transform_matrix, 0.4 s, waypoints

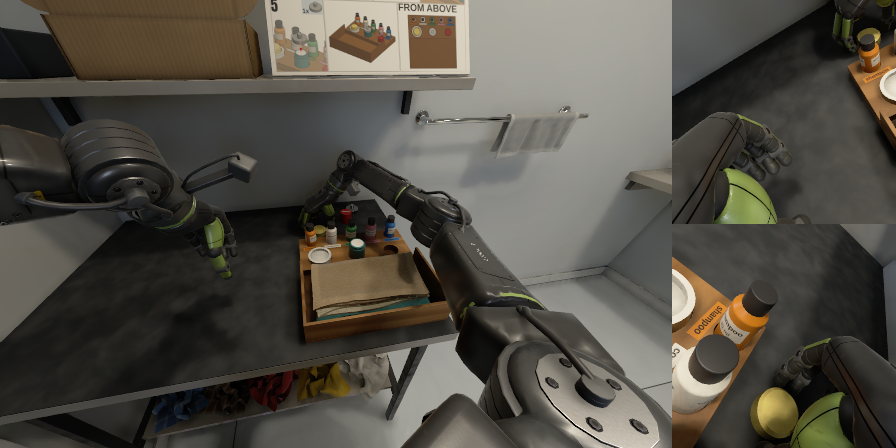R 601 -317 18, -2 -1 -100, 38 93 -1, 50, tips 15 14 125, 24 79 126, 6 79 126, -10 40 66, -22 39 60. L 439 -46 160, -16 -6 -99, -96 25 14, 46, tips 15 -16 124, 21 -77 125, 4 -78 125, -13 -78 122, -28 -80 109. Base. Head -33 35. Camera 96 -50 444, 68 -45 -58, -55 -84 0
right matrix: -0.925 0.379 -0.018 0.601 0.379 0.925 -0.007 -0.317 0.014 -0.013 -1.000 0.018; gripper: 0.050; thumb: 0.015 0.014 0.125; index: 0.024 0.079 0.126; middle: 0.006 0.079 0.126; ring: -0.010 0.040 0.066; little: -0.022 0.039 0.060
left matrix: -0.239 -0.958 -0.156 0.439 -0.966 0.251 -0.062 -0.046 0.098 0.136 -0.986 0.160; gripper: 0.046; thumb: 0.015 -0.016 0.124; index: 0.021 -0.077 0.125; middle: 0.004 -0.078 0.125; ring: -0.013 -0.078 0.122; little: -0.028 -0.080 0.109
base: 0.000 0.000 0.000
head: -0.580 0.618

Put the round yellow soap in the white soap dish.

right gripper: 0.036; thumb: 0.015 0.020 0.125; index: 0.024 0.070 0.126; middle: 0.006 0.069 0.126; little: -0.021 0.039 0.060
left index: 0.021 -0.078 0.125; ring: -0.013 -0.077 0.122; little: -0.028 -0.079 0.109
head: -0.578 0.618
